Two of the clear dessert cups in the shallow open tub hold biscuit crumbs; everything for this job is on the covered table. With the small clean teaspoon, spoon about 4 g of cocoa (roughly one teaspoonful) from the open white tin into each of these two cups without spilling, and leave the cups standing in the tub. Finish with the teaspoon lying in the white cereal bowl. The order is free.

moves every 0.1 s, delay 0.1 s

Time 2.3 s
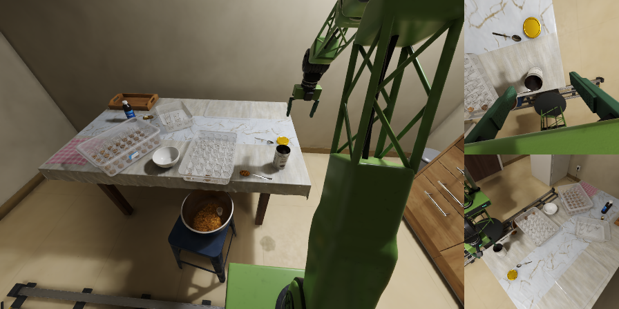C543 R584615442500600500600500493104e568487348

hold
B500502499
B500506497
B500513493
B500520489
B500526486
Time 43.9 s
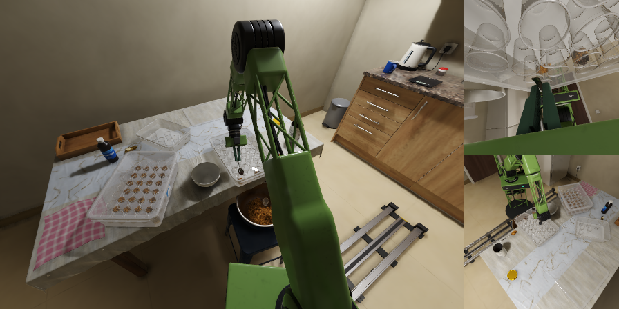C543 R509668408511571430598503519007e517528390

R498498503512499512500
R497498502512498512500
R498497502512498512500
R498496501512497512500
R498495500512497512500
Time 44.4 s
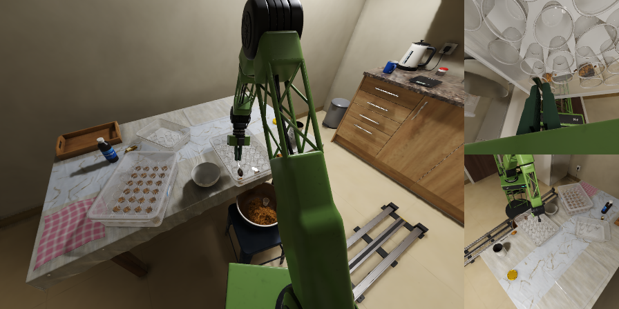C543 R508667409495585448595520524007e524517382

R498495499512497512500
R499495499512496512500
R498494498512495512500
R499494498511495511500
R499494498510495509500
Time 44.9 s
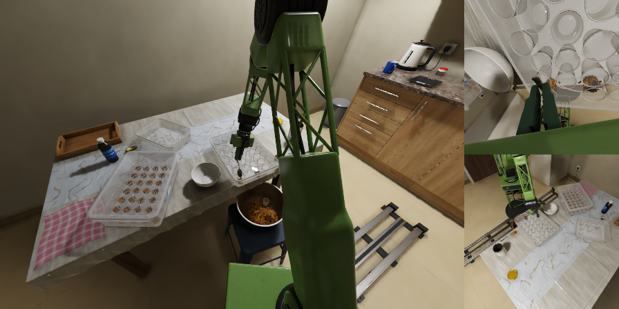C543 R507665408478592468586534538007e530507373

R499495497510495508500
R499494496510495508500
R500494496509495508500
R500495496509495508500
R500494496510494508500
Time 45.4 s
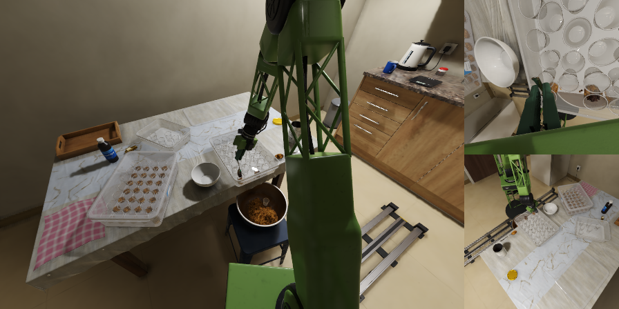C543 R506662407466592482576538553007e535501367

R500494495510494507500
R500495494509494507500
R500495495509494507500
R501494494510493507500
R500495494510493506500
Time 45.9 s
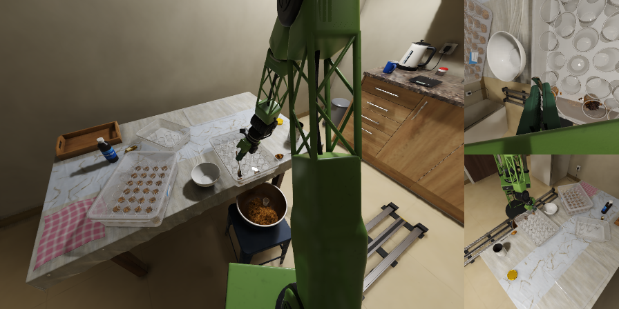C543 R506659404454589494563537568007e540497363

R500495494510493506500
R501496494510492506500
R501496494510492506500
R501497494509493505500
R501497494508494504500
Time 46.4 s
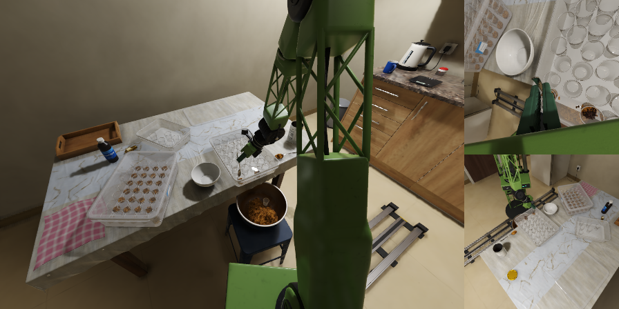C543 R507656401445583504549529582007e544495360

R501497496506495503500
R500498498
R500499499501499500500
R500493499
R500485500
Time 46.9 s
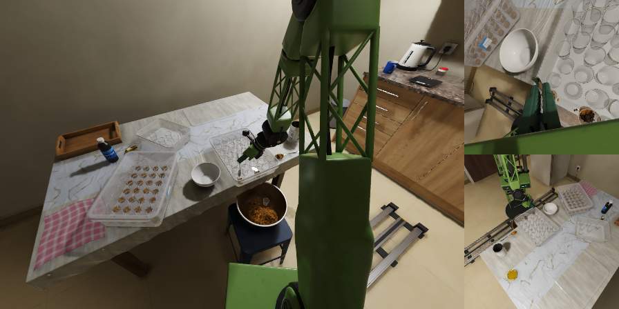C543 R507655399442581507543524587007e546494360

R501473501
R504466504
R512470512499499499500
R519482521499497498500
R526491529498496497500
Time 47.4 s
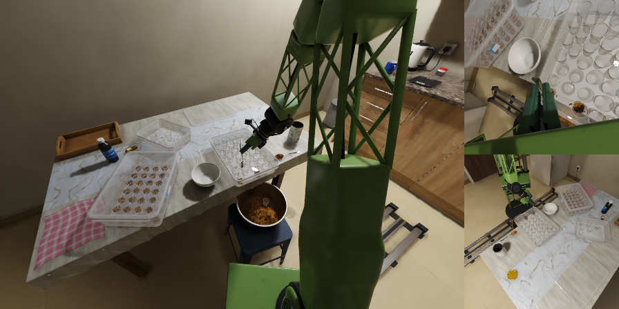C543 R512640404443582505541524588007e550486348

R532493532498496496500
R534495534499496496500
R534495534500496496500
R533494534500496495500
R533495534499496495500
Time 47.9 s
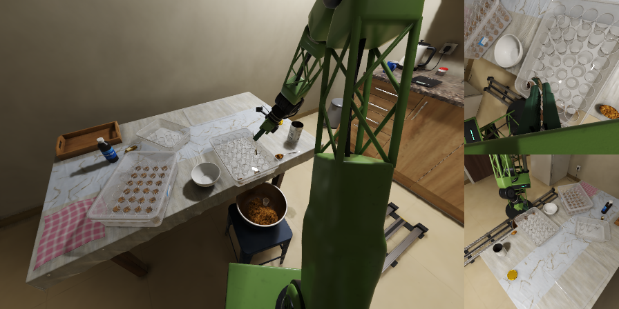C543 R530636423449586498536523591007e558490354

R533495534500496495500
R533495533501495495500
R532495532501495495500
R533496533501496495500
R533495532501496495500
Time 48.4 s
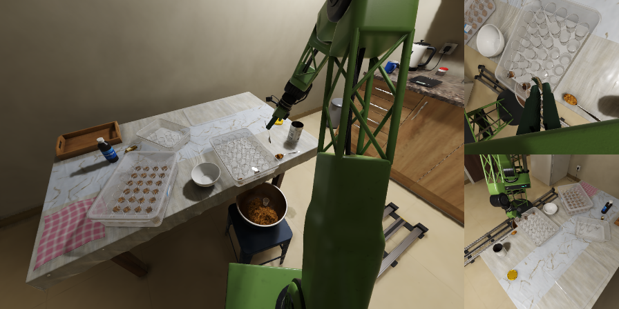C543 R546634439457590495530520593007e564495360

R533495532502495495500
R534495532502495495500
R533496531502496495500
R533496531503496495500
R534496530504495495500
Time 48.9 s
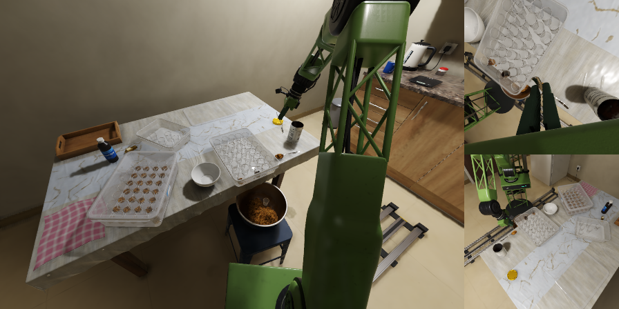C543 R565631457466594494523515596007e571502369

R534499530504495495500
R534501530504495495500
R534503530504495495500
R534503530504495496500
R534504529505495496500
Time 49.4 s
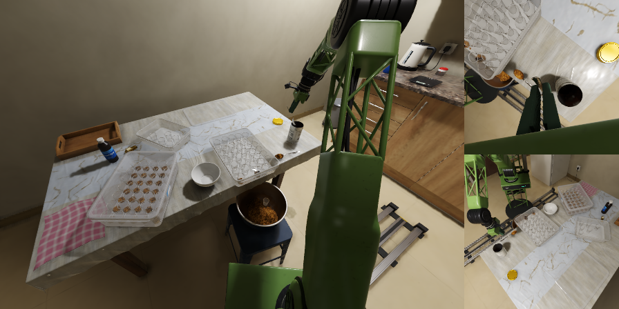C543 R586631476475597498513505599007e580513379

R531504526505496496500
R522503519504497497500
R514502512502498499500
R507501505
hold
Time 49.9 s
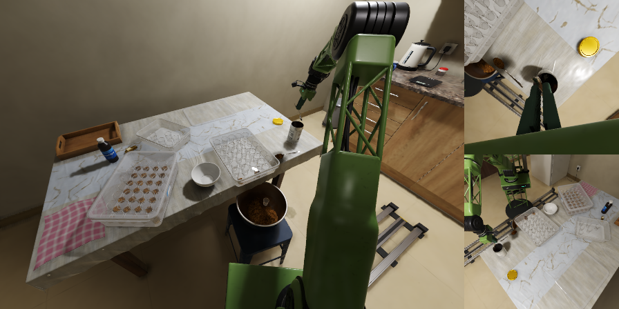C543 R597633485479598502508500600007e584519383

R499499500501500499500
hold
R500500500500500500500
hold
R499504499500500503500
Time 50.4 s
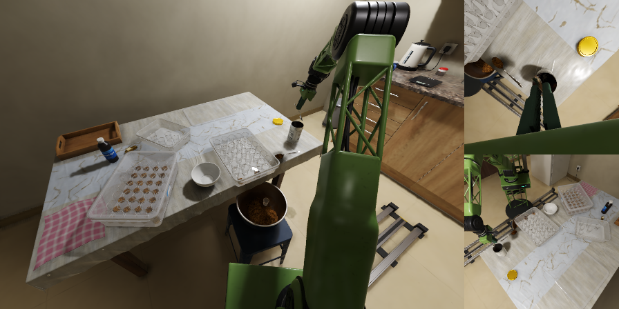C543 R597633485479598503508499600007e584519383

R498509499501500507500
R498517500501500513500
R498523501501500517500
R498527501502500518500
R498528500502500518500
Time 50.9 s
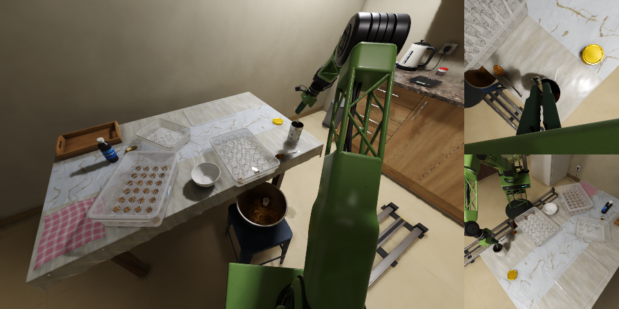C543 R596642485457590504508499600007e593527387

R498531500501500516500
R499534500501500513500
R499533500501500509500
R501530500501500507500
R501524500501500505500
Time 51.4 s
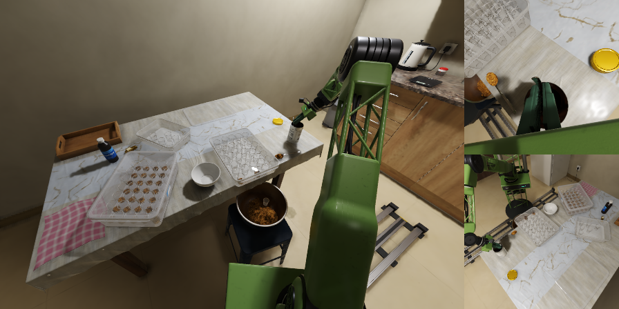C543 R595658485439579506508499600007e601538393

R501517500500500503500
R501510500500500500500
R502509500500500497500
R503506499500500494500
R504503499499500490500
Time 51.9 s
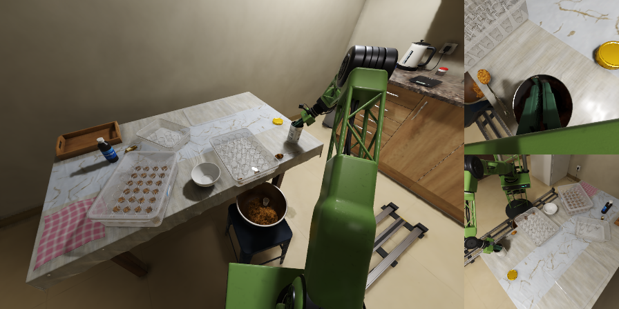C543 R596666485439579506508499600007e604544396

R505503499498500488500
R505504500499500488500
R506504500499500488500
R506504499499500488500
R504501499499500490500
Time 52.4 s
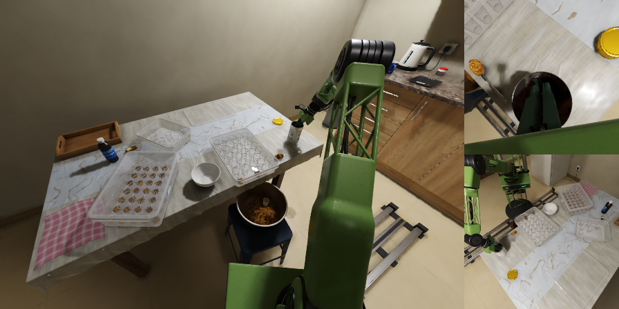C543 R599668485459591504508499600007e597539395

R502497500499500490500
R498486501499500489500
R494477501499500487500
R492479500498500485500
R491487500498500483500
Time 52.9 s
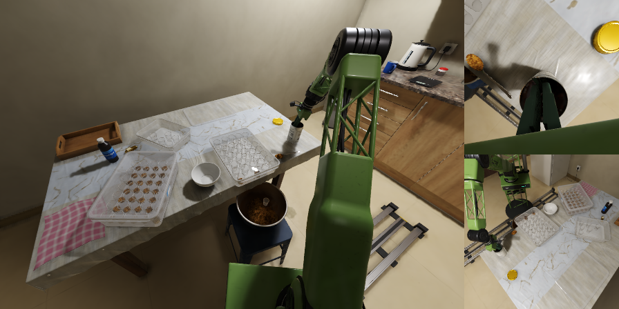C543 R598661485477597503508499600007e590533393

R490491502498500482500
R491492501498500481500
R492495501498500481500
R492495501498500481500
R493497501498500482500
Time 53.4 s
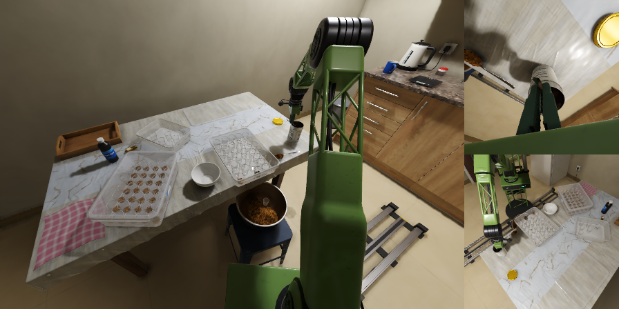C543 R593656485511599500508500600007e574527392

R494499500498500482500
R494500500498500483500
R493501500498500483500
R495502500498500483500
R495502500499500483500
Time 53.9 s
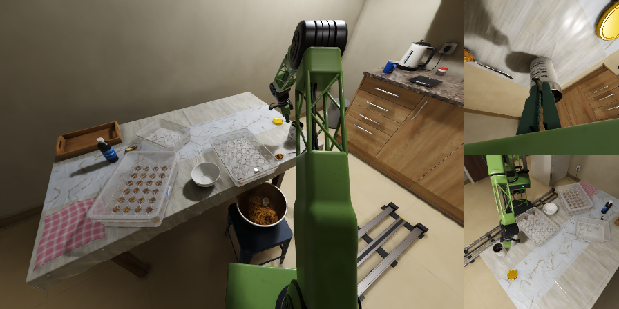C543 R590656485542591497508500600007e560529395

R496503501499500483500
R497502500498500483500
R497502500498500483500
R498501500498500483500
R500499500498500483500
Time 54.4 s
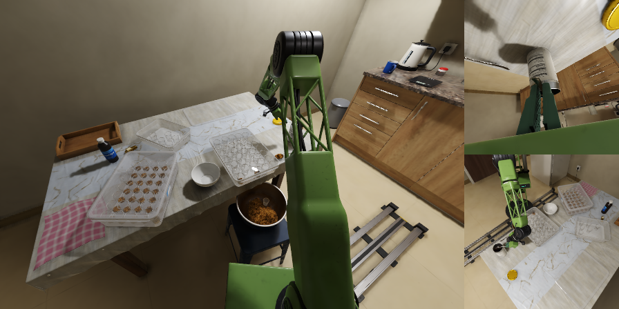C543 R588657486568573495508500600007e549535400

R501495500499500484500
R501495500499500487500
R501496500499500490500
R501497500499500494500
hold
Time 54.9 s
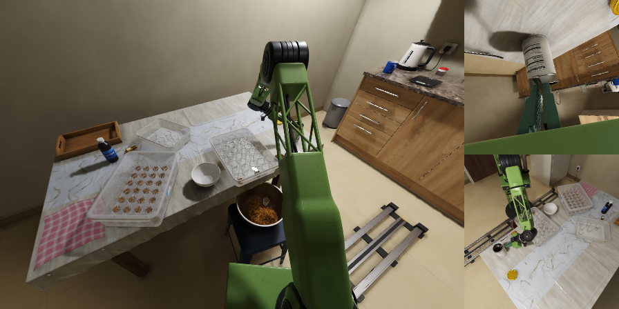C543 R589655486583555493508500600007e542542404

hold
hold
hold
hold
hold
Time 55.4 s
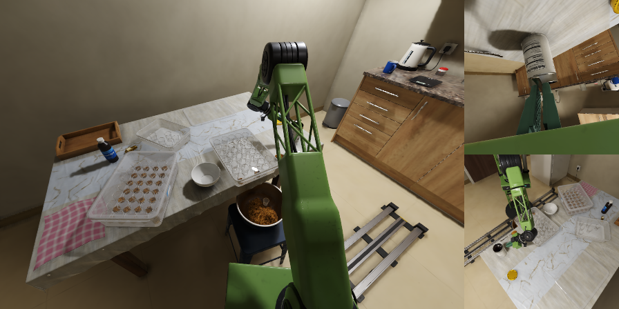C543 R589655486584554493508501600007e542543404

R498500498500501500500
R495500496500502500500
R491500493500504500500
R487501490500505500500
R482501486500507500500
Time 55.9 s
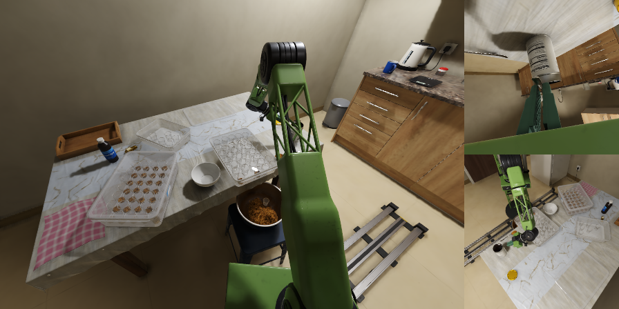C543 R586655483583554490512500599007e540543404

R478500483500509500500
R474500480500511501500
R471500476500513501500
R469500474500514500500
R468501474500514500500
